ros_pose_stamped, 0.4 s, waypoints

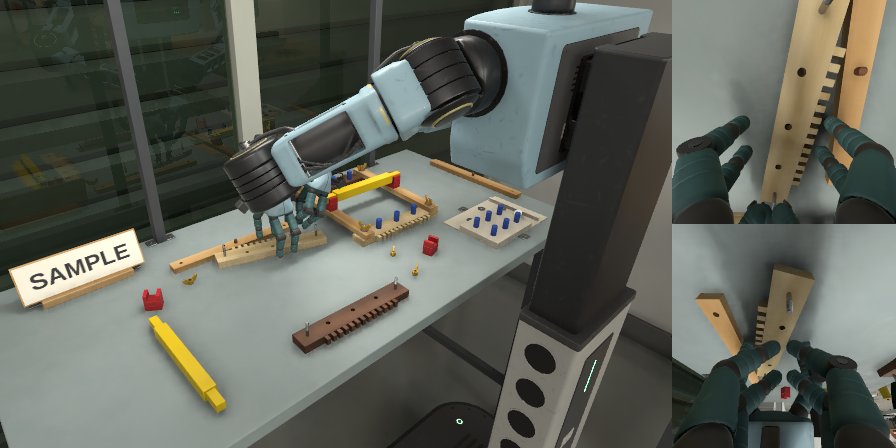R 458 196 75, 2 50 -86, -100 3 -1, 5, tips 19 -11 131, 19 10 131, -19 10 131, -19 -10 131. L 472 246 33, 0 0 -100, 100 -8 0, 77, tips 18 50 131, 19 -43 132, -19 -44 132, -19 44 132. Base. Camera -348 774 641, 65 -56 -50, -65 -76 1
right_pose: {position: {x: 0.4579, y: 0.1963, z: 0.0754}, orientation: {x: -0.672, y: 0.693, z: 0.178, w: 0.190}}
right_gripper: {position: 0.0052}
right_thumb: {thumb_x: 0.0185, thumb_y: -0.0110, thumb_z: 0.1307}
right_index: {index_x: 0.0186, index_y: 0.0103, index_z: 0.1308}
right_middle: {middle_x: -0.0186, middle_y: 0.0105, middle_z: 0.1306}
right_ring: {ring_x: -0.0186, ring_y: -0.0100, ring_z: 0.1307}
left_pose: {position: {x: 0.4718, y: 0.2465, z: 0.0331}, orientation: {x: -0.737, y: -0.676, z: 0.000, w: 0.000}}
left_gripper: {position: 0.0767}
left_thumb: {thumb_x: 0.0185, thumb_y: 0.0496, thumb_z: 0.1314}
left_index: {index_x: 0.0186, index_y: -0.0433, index_z: 0.1315}
left_middle: {middle_x: -0.0186, middle_y: -0.0438, middle_z: 0.1317}
left_ring: {ring_x: -0.0186, ring_y: 0.0436, ring_z: 0.1317}
base: {forward: 0.0000, left: 0.0000, turn_left: 0.000}

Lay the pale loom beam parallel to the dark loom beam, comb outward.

right_pose: {position: {x: 0.4534, y: 0.1244, z: 0.1079}, orientation: {x: -0.722, y: 0.656, z: 0.141, w: 0.167}}
right_gripper: {position: 0.0417}
right_thumb: {thumb_x: 0.0185, thumb_y: -0.0292, thumb_z: 0.1309}
right_index: {index_x: 0.0186, index_y: 0.0289, index_z: 0.1308}
right_middle: {middle_x: -0.0186, middle_y: 0.0291, middle_z: 0.1307}
right_ring: {ring_x: -0.0186, ring_y: -0.0295, ring_z: 0.1307}
left_pose: {position: {x: 0.4826, y: 0.2467, z: 0.0318}, orientation: {x: -0.785, y: -0.619, z: 0.001, w: 0.000}}
left_gripper: {position: 0.0560}
left_thumb: {thumb_x: 0.0185, thumb_y: 0.0398, thumb_z: 0.1313}
left_index: {index_x: 0.0186, index_y: -0.0349, index_z: 0.1309}
left_middle: {middle_x: -0.0186, middle_y: -0.0357, middle_z: 0.1306}
left_ring: {ring_x: -0.0186, ring_y: 0.0355, ring_z: 0.1306}
base: {forward: 0.0002, left: 0.0000, turn_left: 0.000}
